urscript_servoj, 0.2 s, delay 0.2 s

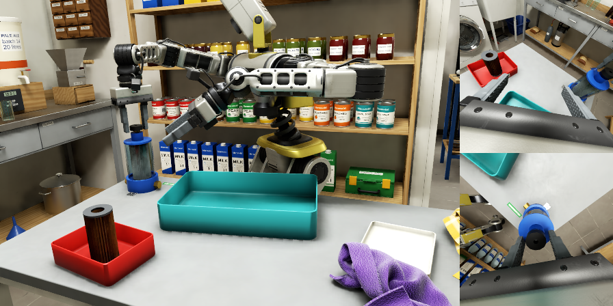R joints 106 -5 -102 50 -69 90 -47, 521 44 196, 0 0 -100, 98 18 0, 49. L joints 84 86 -82 124 67 -39 -152, 495 295 217, 78 -30 -54, -35 -94 0, 109. Torso joints 368. Base. Camera 759 1150 421, -43 -86 -28, -89 46 -5
servoj([1.8452, -0.0873, -1.7821, 0.8790, -1.2128, 1.5710, -0.8189]) # right
rq_move(142) # right
servoj([1.4672, 1.4940, -1.4279, 2.1557, 1.1768, -0.6761, -2.6476]) # left
rq_move(3) # left
set_torso([0.368])
set_base([0.000, 0.000, 0.0000])

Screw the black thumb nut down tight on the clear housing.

servoj([1.8104, -0.0809, -1.7075, 0.8784, -1.2885, 1.6065, -1.7754]) # right
set_base([0.000, 0.000, -0.0002])
